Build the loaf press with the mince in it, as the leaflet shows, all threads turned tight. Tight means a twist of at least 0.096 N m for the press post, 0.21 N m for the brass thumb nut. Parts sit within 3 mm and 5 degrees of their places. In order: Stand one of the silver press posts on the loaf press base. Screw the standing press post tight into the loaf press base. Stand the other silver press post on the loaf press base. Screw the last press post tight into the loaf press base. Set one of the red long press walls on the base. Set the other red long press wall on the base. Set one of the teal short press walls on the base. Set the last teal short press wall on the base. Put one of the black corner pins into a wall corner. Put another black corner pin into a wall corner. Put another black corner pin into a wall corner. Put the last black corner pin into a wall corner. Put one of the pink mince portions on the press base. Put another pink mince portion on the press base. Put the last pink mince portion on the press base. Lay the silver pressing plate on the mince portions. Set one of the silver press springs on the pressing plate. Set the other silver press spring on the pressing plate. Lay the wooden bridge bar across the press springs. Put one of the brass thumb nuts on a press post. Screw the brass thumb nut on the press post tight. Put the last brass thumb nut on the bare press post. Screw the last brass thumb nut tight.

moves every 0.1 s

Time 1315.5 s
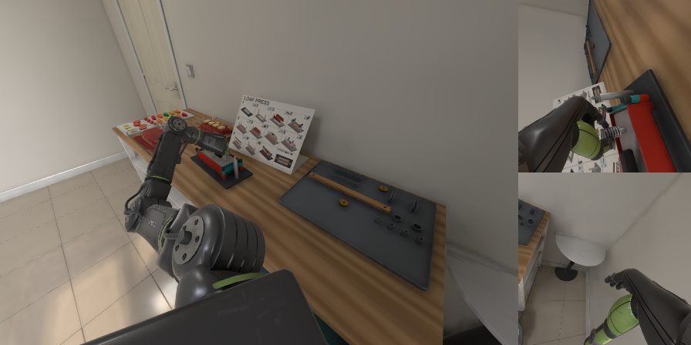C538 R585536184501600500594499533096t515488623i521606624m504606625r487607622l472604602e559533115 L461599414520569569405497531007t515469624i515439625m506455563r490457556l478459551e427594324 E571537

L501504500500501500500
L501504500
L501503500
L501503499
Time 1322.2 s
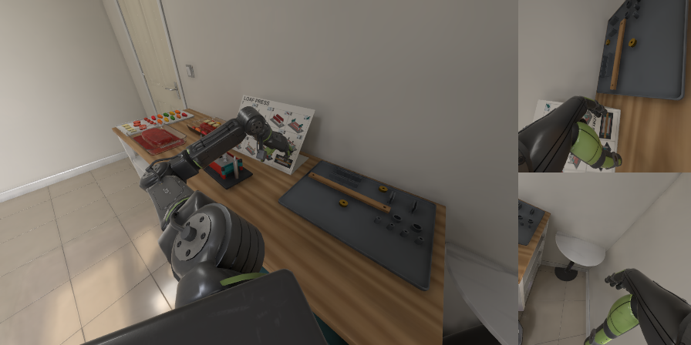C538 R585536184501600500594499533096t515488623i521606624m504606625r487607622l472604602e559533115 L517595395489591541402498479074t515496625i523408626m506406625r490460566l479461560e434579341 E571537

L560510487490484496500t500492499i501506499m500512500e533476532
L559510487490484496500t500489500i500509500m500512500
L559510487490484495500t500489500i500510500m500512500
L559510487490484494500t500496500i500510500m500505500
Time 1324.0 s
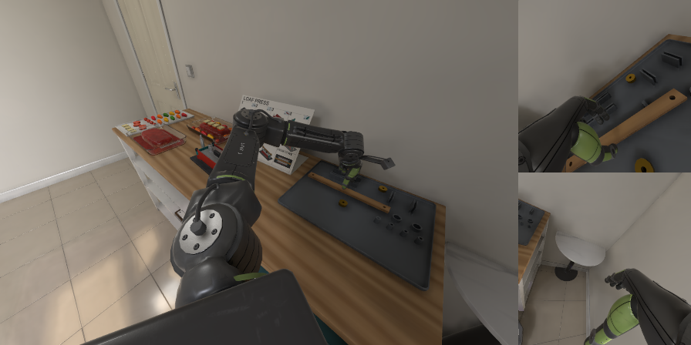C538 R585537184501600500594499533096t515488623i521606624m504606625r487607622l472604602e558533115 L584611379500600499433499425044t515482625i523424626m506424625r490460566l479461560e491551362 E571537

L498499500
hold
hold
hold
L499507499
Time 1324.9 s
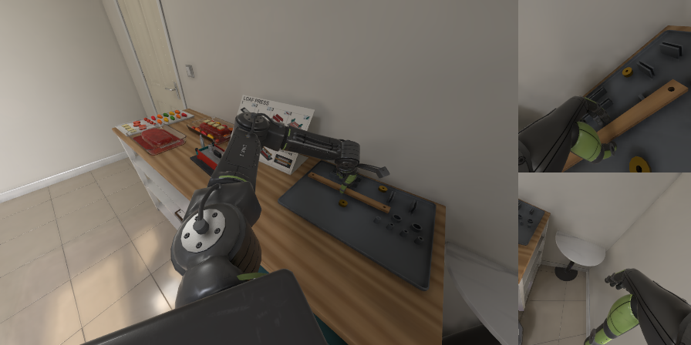C538 R585537184500600500594499533096t515488623i521606624m504606625r487607622l472604602e558533115 L584618379500600500433500425034t515478625i523429626m506428625r490460566l479461560e492553362 E571537

Lt500495500i500506500m500505500
Lt500495500i500506500m500505500
Lt500495500i500506500m500505500
Lt500499500i500501500m500505500
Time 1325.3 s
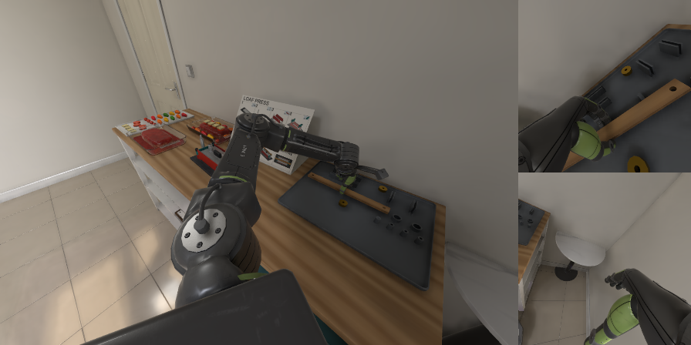C538 R585537184500600500594499533096t515488623i521606624m504606625r487607622l472604602e558533115 L584619379500600500433500425025t515475625i524435626m506434626r490460566l479461560e492553362 E571537

Lt500494499i500504499m500502499
Lt501487497i499506498m500504498r500500498l500499498
Lt501480494i499509497m500506497r500500497l501500497
L500498500t502480494i499510497m500508497r500500497l501499497
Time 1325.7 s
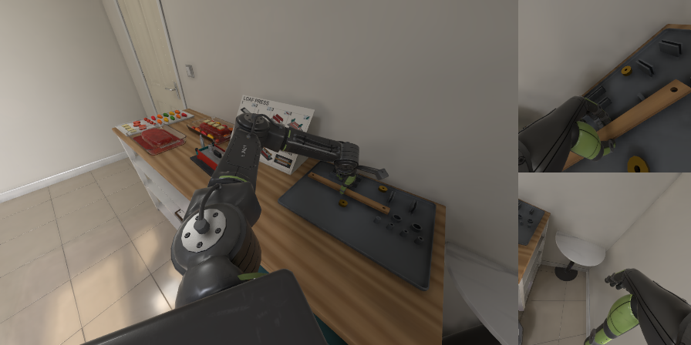C538 R585537184500600500594499533096t515488623i521606624m504606625r487607622l472604602e558533115 L584619379500600500433500425023t515473625i524435626m506435625r490460564l479461558e492553362 E571537

L500491500t502480494i498511497m500509497r500500497l501499497
L498482499r500500497
L488474499500501499500r500500497l500500498
L476469498r500500497l500500498
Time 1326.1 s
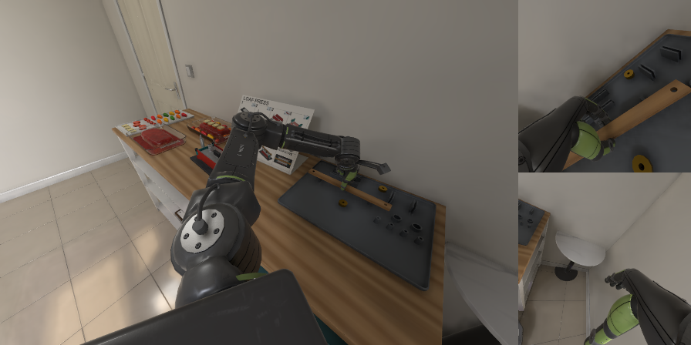C538 R585537184500600500594500533096t515488623i521606624m504606625r487607622l472604602e558533115 L583614379500600500433500426023t515473625i524435626m507435626r490460561l479460555e488552362 E571537

L462470498500501500500
L452472498m499509496r500499497l500499498
L447475498499501501500
L446477497
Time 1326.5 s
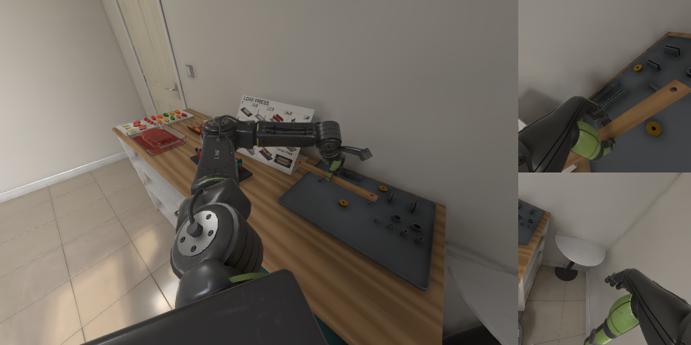C538 R585537184500600500594499533096t515488623i521606624m504606625r487607622l472604602e559533115 L563601378500600500432501427023t515473625i523435626m506435625r490459557l478459552e469557361 E571537

L445478497500502500500r500499499l500499499
L445479497e455530482
L445480497499501501500e459534480
L446482497499502501500r499499499l500500499
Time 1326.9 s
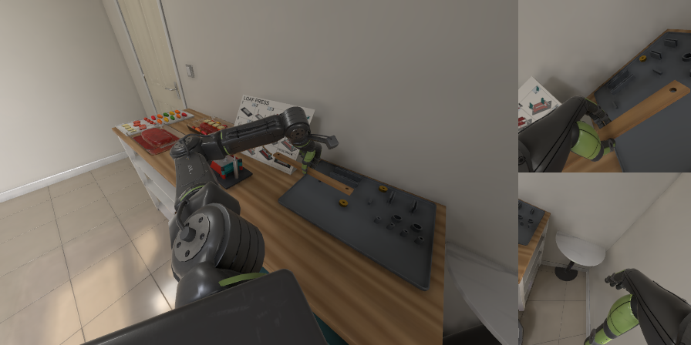C538 R585536184500600500594499533096t515488623i521606624m504606625r487607622l472604602e559533115 L540592377501600501430501428023t515473625i523435626m506435625r490458557l478458551e450569354 E571537

L445482498
L444482498499501501500
L446482498499501501500e479523478
L449483498500502501500e484521480
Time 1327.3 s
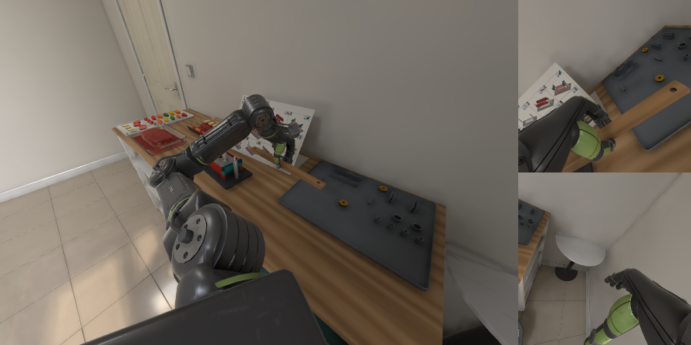C538 R585536184501600500594499533096t515488623i521606624m504606625r487607622l472604602e559533115 L516585376501600500429501430023t515473625i523435626m506435625r490458556l478458551e438580343 E571537

L459487498e488515484
L470490498e489505488
L484494499e492499493
hold
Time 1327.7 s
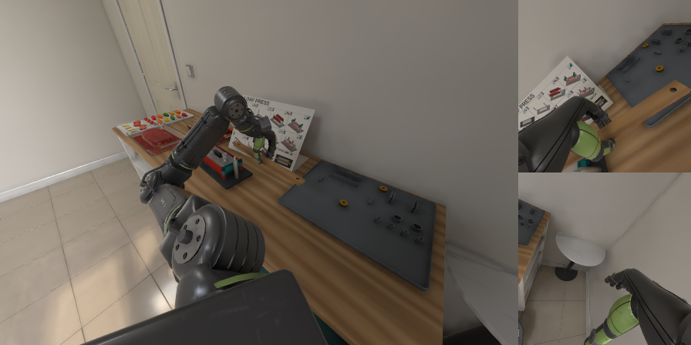C538 R585536184501600500594499533096t515488623i521606624m504606625r487607622l472604602e559533115 L502581375500600501428501431023t515473625i523435626m506435625r490458556l478458551e433584337 E571537

hold
hold
hold
hold
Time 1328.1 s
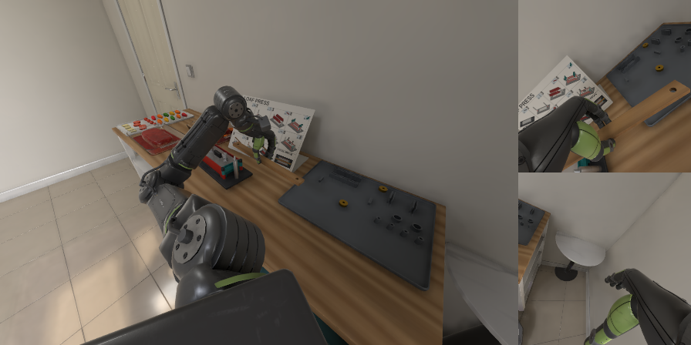C538 R585536184501600500594499533096t515488623i521606624m504606625r487607622l472604602e559533115 L502581375500600501428500431023t515473625i523435626m506435625r490458556l478458551e433584337 E571537

L502499500
hold
L502500500
hold
L501499500
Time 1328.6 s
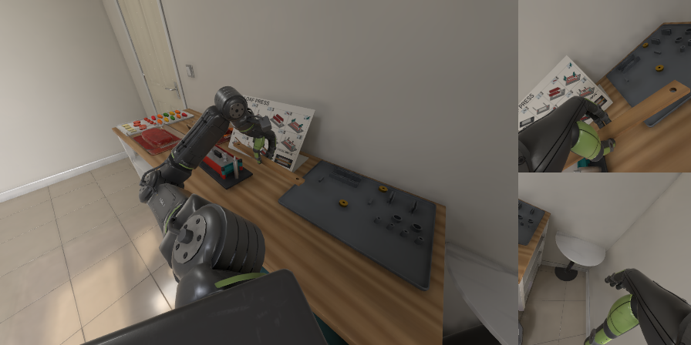C538 R585536184501600500594499533096t515488623i521606624m504606625r487607622l472604602e559533115 L502582376500600501428500431023t515473625i523435626m506435625r490458556l478458551e433583338 E571537

hold
B497505500
B492514500
B486525499
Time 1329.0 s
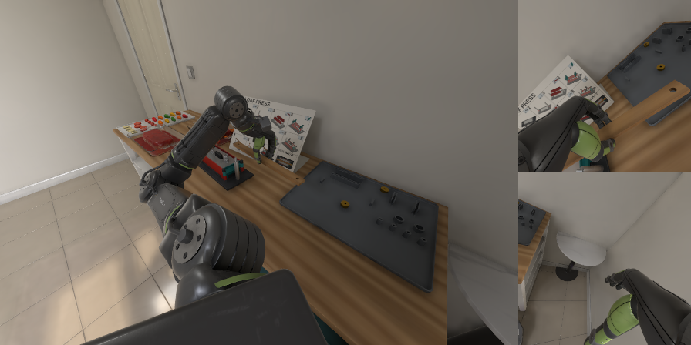C537 R585537184500600501594500533096t515488623i521606624m504606625r487607622l472604602e558533115 L502581376499600501428500431023t515473625i523435626m506435625r490458556l478458551e432583338 E571537

B480535499
B475543499
B472549499
B470553498
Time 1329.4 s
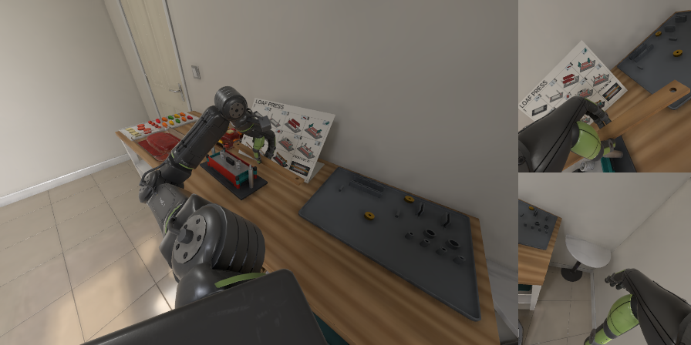C538 R585536185501600500594499533096t515488623i521606624m504606625r487607622l472604602e559533115 L502582376500600500428500431023t515473625i523435626m506435625r490458556l478458551e433583338 E571537

B468556498
B467557498
B467556498
B470553498
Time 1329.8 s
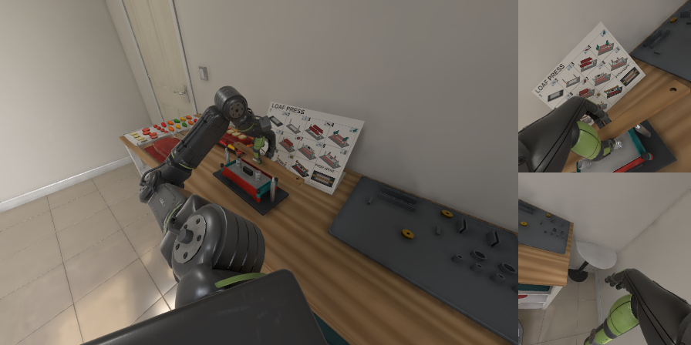C538 R585536184501600500594499533096t515488623i521606624m504606625r487607622l472604602e559533115 L502581376500600501428500431023t515473625i523435626m506435625r490458556l478458551e433583338 E571537

B473548499
B477541499
B481533499
B486524499
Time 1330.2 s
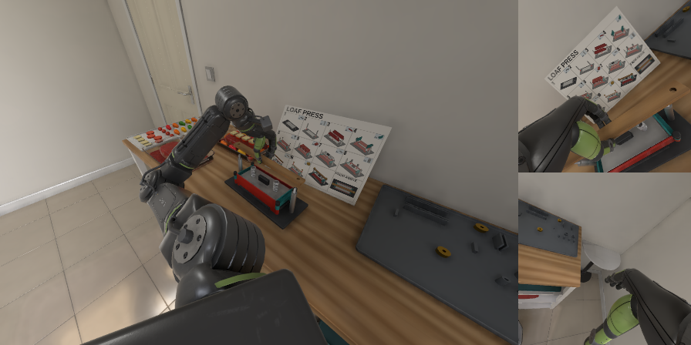C538 R585536184501600500594499533096t515488623i521606624m504606625r487607622l472604602e561533112 L503582375500600500428500431023t515473625i523435626m506435625r490458556l478458551e435583336 E571537

B492514499
hold
hold
hold
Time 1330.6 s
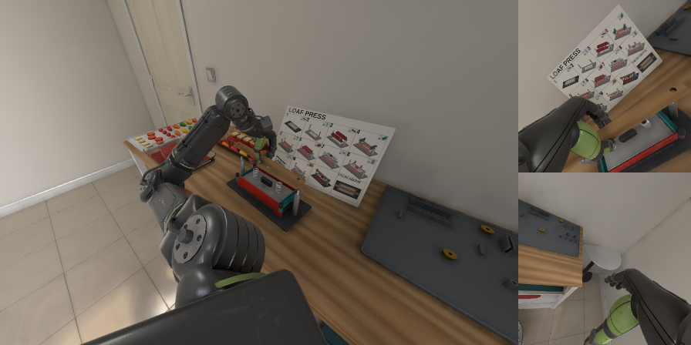C538 R585537184500600500594499533096t515488623i521606624m504606625r487607622l472604602e559534114 L503581375500600501428500431023t515473625i523435626m506435625r490458556l478458551e433583338 E571537

hold
hold
hold
hold
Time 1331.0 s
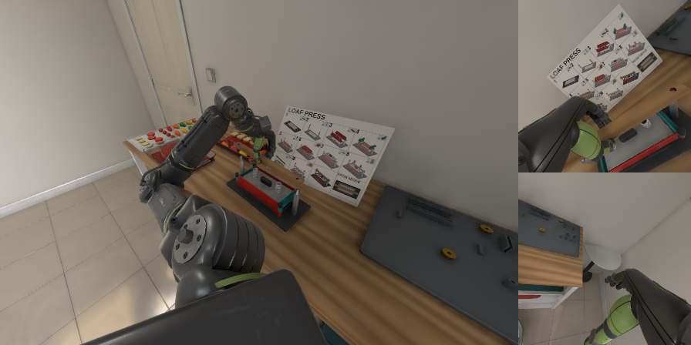C538 R585536184501600500594499533096t515488623i521606624m504606625r487607622l472604602e559533115 L502582376500600500428500431023t515473625i523435626m506435625r490458556l478458551e433583337 E571537

hold
hold
L502505496
L502512494
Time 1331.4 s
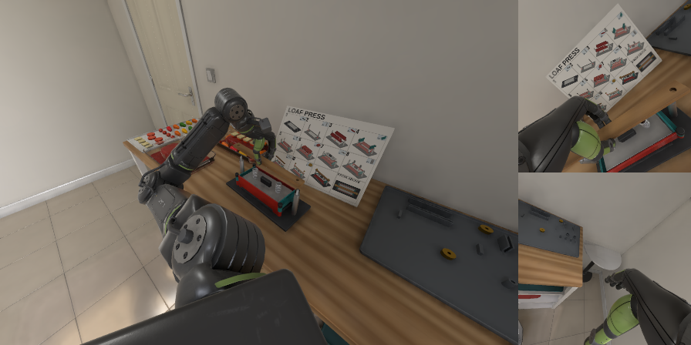C538 R585536184501600500594499533096t515488623i521606624m504606625r487607622l472604602e559533115 L502582375500600501428500431023t515473625i523435626m506435625r490457556l478458551e432584337 E571537

L501517495
L501516497
L501510499
hold
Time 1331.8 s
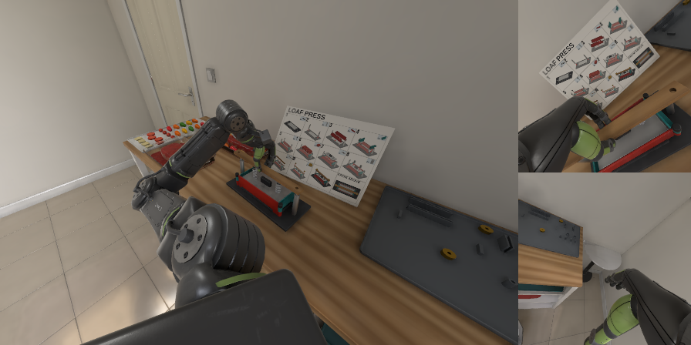C538 R585536184501600500594499533096t515488623i521606624m504606625r487607622l472604602e559533115 L503589374500600500428500431023t515473625i523435626m506435625r490457556l478458551e430586333 E571537

hold
hold
L503499502501499501500
L506499505501499502500
L506501505501499502500
